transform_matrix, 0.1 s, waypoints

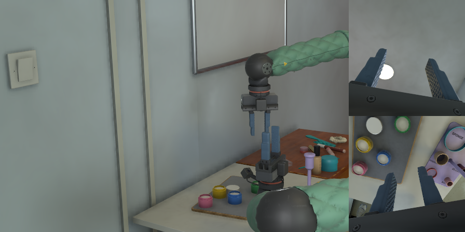R 766 157 238, 0 0 -100, -73 -68 0, 34. L 591 360 304, 0 0 100, -21 98 0, 60. Camera -227 1612 717, 67 -71 -23, -74 -68 -4
right matrix: 0.678 -0.735 0.001 0.766 -0.735 -0.678 -0.001 0.157 0.001 -0.001 -1.000 0.238; gripper: 0.034
left matrix: 0.978 -0.210 0.001 0.591 0.210 0.978 0.001 0.360 -0.002 -0.001 1.000 0.304; gripper: 0.060

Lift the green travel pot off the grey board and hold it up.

right matrix: 0.681 -0.732 -0.001 0.765 -0.732 -0.681 0.002 0.158 -0.002 -0.001 -1.000 0.238; gripper: 0.029
left matrix: 0.977 -0.211 0.007 0.590 0.211 0.977 0.003 0.361 -0.007 -0.001 1.000 0.304
